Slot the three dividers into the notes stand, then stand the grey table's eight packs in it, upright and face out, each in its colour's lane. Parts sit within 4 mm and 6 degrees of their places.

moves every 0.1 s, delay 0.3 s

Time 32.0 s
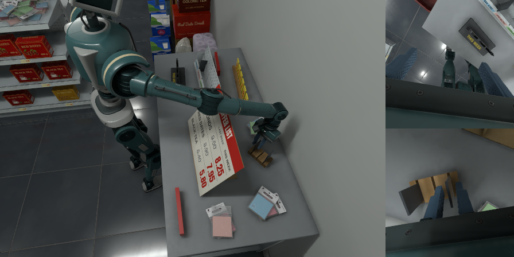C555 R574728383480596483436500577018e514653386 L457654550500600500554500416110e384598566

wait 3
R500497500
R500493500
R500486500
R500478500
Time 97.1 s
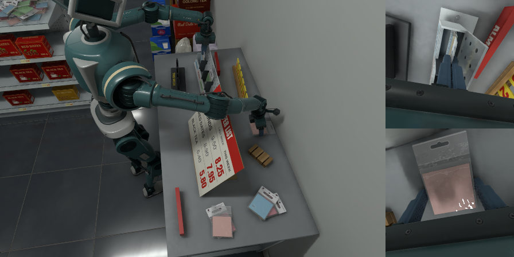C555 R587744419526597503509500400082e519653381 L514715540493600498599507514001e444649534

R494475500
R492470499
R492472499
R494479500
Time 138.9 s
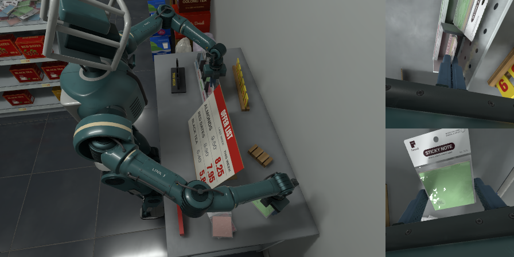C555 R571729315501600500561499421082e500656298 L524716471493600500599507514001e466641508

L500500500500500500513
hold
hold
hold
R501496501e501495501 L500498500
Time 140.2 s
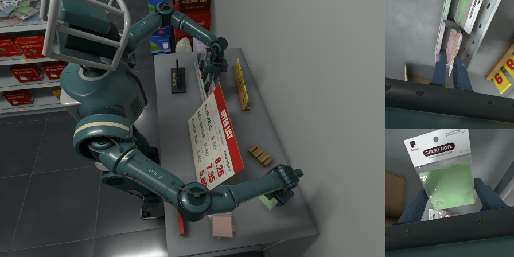C555 R572713320505600508566503425082e499649294 L524707470492600498598508517014e465638508

R490447528512492495500 L498462478497485503500
R486451531513492494500 L498463477497485503500e504481492
R482453535513491494500 L498465477497485503500e504483492
R477455539514490493500 L498466476497484503500e504485492
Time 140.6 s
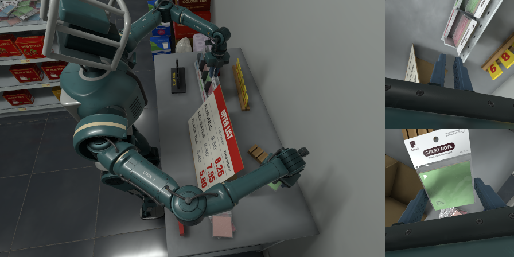C555 R571691329510597521573507432082e496642289 L523693464491599495595510531015e466632507

R473460543516488493500 L498466475497483503500
R468468546517488492500 L498466473497482503500
R463476548518487492500e487505486 L497467471497481503500
R460485549518487492500e488508487 L497469470496480503500
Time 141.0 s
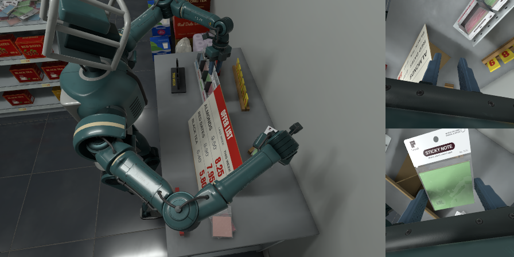C555 R562669346515589543583512446082e492638285 L523676453489599487583516553031e468625504

R461492547517488492500e491512490 L498472470496480503500
R461500547517488492500e493514492 L498475469496480504500
R460506547517488492500 L498475467496480504500
R461511545517488492500 L498475465496479503500
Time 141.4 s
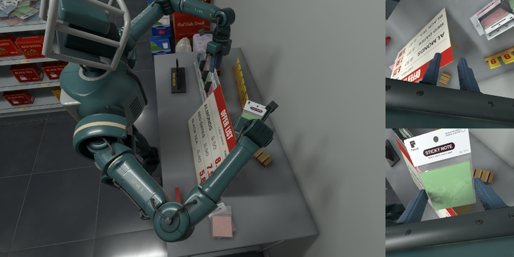C555 R547659366515574566593512465082e487640280 L521662441489597479565523573031e470619499

R463514544517488492500 L498474464496478503500
R469516539515490493500 L498475466496479504500
R475516532512492495500 L498475468496480504500
R482512523509494496500 L498480471497482503500e499483486
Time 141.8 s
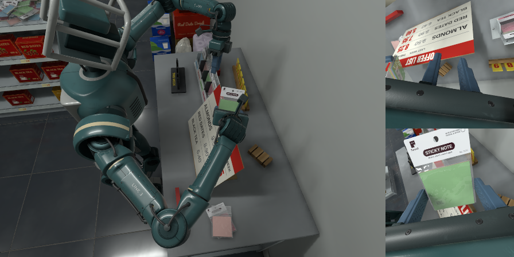C555 R531662385510554583598506484082e485646277 L521652427492595471539530587031e472613494

R488508515507496497500 L497487473497484502500
R493505509504497498500 L497498477498488502500
L498511481499493501500
L499519486499497500500
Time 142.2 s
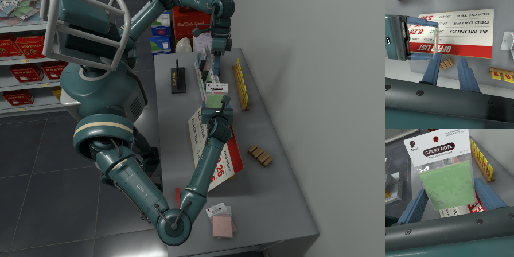C555 R521668397504540592600500495082e486654279 L520643414496594465512535593031e473607488

L499521490499499500500
L500519493
L500516494
L500512495
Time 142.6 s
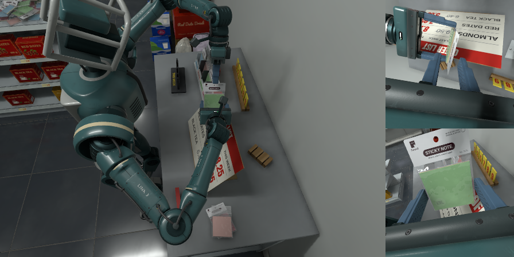C555 R520669399503538593600500497082e486657280 L519647406499593463503537593031e474606485

L500508497
L500505498500500500469
hold
hold
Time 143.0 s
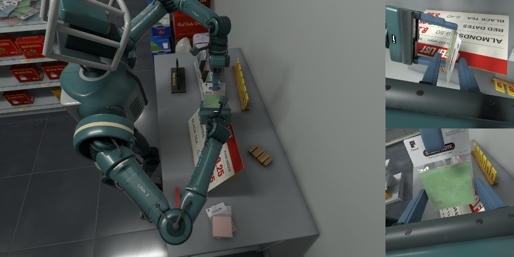C555 R520668399503538593600500497082e486657280 L519653404499593463503537593031e475608484

hold
hold
hold
hold
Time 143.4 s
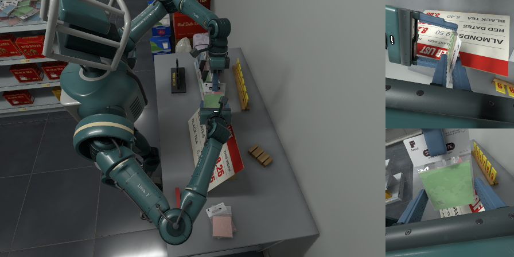C555 R520668398503538593600500497082e486657280 L519654404498593463503537593006e476608484

hold
R500500500500500500516
hold
hold
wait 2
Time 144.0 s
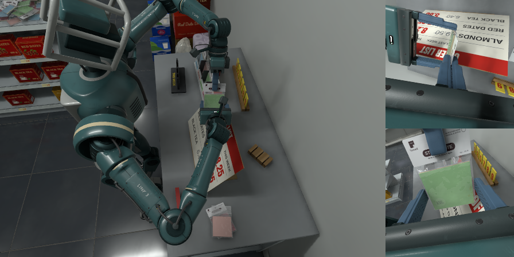C555 R520668398503537593600500497082e486657280 L519654404498593463503537593001e476608484

hold
R500500498
R500498495
R499497486498500500500 L499500503500501500500
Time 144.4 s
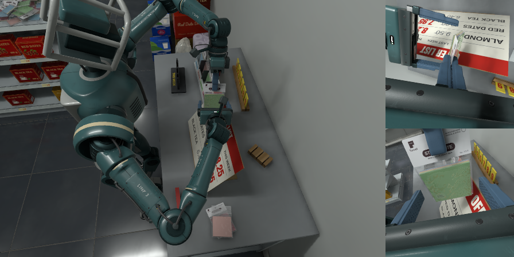C555 R520668398503537593600500497098e486657280 L519654404499593463503537593001e476608484

R498497474495500500500 L499500507501504499500
R496499462490500501500 L497500517502510498500
R493503453485500501500 L495501531503517497500
R488508448480500501500e473478479 L493504544504523495500
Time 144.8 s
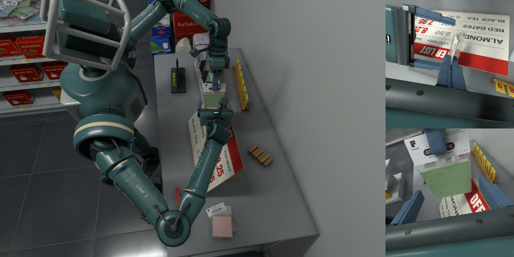C555 R520668396503538592600499497098e485656278 L519654404498593463503537593001e476609484

R482514444476500501500 L492507553505528494500
R479519443474501501500 L491511556505531494500
R479523444475501501500 L491516557506531495500
R482527447476500501500 L492520557506531494500e480515526
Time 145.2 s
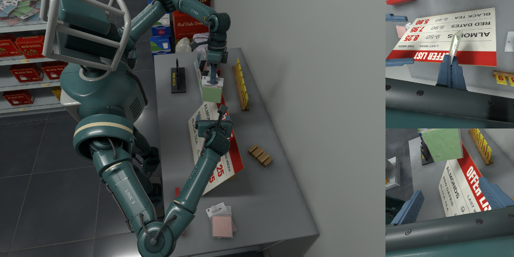C555 R517669377503556583600500497098e475650270 L517655416495594467525533591001e473611491

R486531449478500502500 L492525558506531494500e478514525
R492536449479500502500 L493528557506531494500
R499541447479500501500 L493530554505529495500
R506543448481500501500 L494533550505527495500
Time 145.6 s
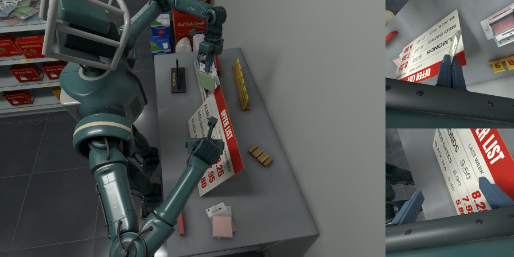C555 R509678354503581559600499496098e462645263 L513661439491597478565522573001e465618503

R511542452483500501500 L494534547505526495500
R515541456485500501500 L495535544505525495500
R519539460487500500500 L496534541504523496500
R521537463489500500500 L496533537503520496500
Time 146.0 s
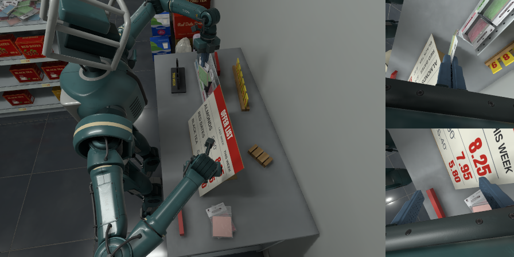C555 R507691335502593536600500495098e454644260 L511672460492599488588513545001e455626513

R523536465491501500500 L496531533503518497500
R523534468492501500500 L497527527503515497500e485509507
R522531471492500500500 L498523523503512497500e487505505
R521527475493500500500e515506506 L498518517502509498500
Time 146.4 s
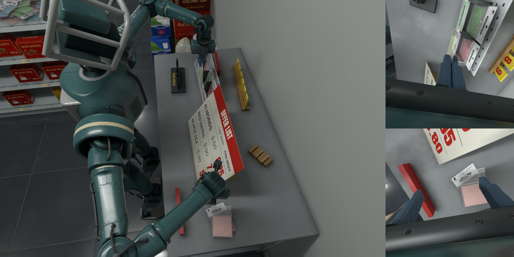C555 R514708317501598517600500495098e456647261 L508686478495600496599505513001e446633519

R519524477494500500500 L499512512501506499500
R516518482496500499500 L500506506501504499500
R510514488497500500500
R506507494 L499500500500500500500
